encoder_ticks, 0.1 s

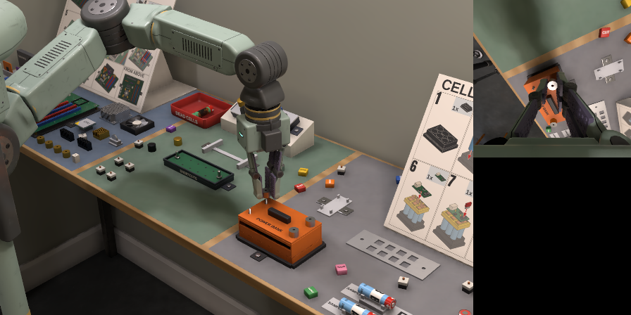R joints 7 110 90 101 71 87 -154, 485 -429 89, 0 0 -100, 73 -69 0, 15. Torso joints 562. Base. Camera -648 -953 856, 78 40 -49, 43 -90 -5
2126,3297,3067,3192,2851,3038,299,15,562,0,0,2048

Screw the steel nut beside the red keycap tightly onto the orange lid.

2126,3293,3072,3196,2855,3032,294,7,562,0,0,2048
